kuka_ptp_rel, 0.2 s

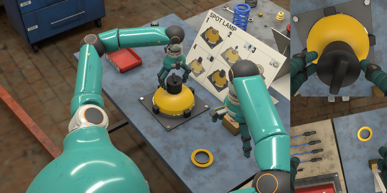R joints 152 49 -87 89 128 -97 -17, 439 -21 320, 0 0 -100, 0 100 0, 126, tips 0 -75 146, 12 74 147, -12 74 147. L joints 92 95 -59 96 -79 92 18, 497 425 130, 1 -1 -100, 99 -12 1, 68, tips 0 43 145, 12 -42 147, -12 -42 147. Torso joints 387. Base. Camera -66 -562 1193, 28 65 -71, 90 -43 -3

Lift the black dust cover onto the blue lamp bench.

R: PTP_REL {A1 0.00, A2 -0.06, A3 -0.01, A4 -0.09, A5 -0.01, A6 -0.03, A7 -0.03}
L: PTP_REL {A1 -0.85, A2 -0.26, A3 1.25, A4 -0.02, A5 -0.16, A6 0.43, A7 -22.40}
L: GRIP(69.2)
